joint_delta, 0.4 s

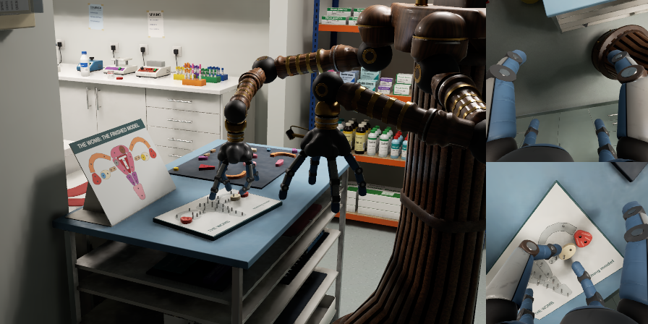R joints 41 80 -105 107 76 -79 -64, 624 -133 58, 0 0 -100, -68 73 0, 36, tips 0 -28 179, 131 0 169, 0 28 179, -130 0 170. L joints 86 77 -83 130 85 -103 132, 480 432 234, 0 0 -100, -2 -100 0, 195, tips 0 110 179, 110 0 179, 0 -110 179, -110 0 179. Torso joints 402. Base. Camera 964 1904 774, -17 -94 -29, -98 17 1

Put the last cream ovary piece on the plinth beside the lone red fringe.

R601527504565514491539501t500500500i514500490m500500500r486500489 L500500500501500500501500 B500500500
